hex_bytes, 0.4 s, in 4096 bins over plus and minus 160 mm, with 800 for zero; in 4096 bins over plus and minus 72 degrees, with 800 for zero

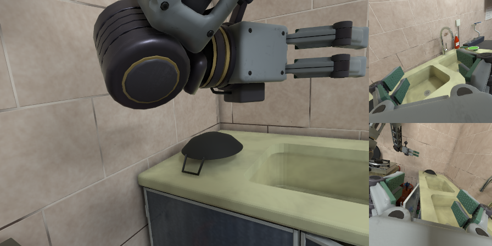R 717 31 0, -68 7 73, 73 4 68, 112. L 167 -1 328, 89 7 45, 45 -3 -89, 112. Camera 1170, -2 21 98, 100 9 0

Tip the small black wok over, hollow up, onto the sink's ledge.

7FE7FC8018008008000027C477089982D7C78085B7
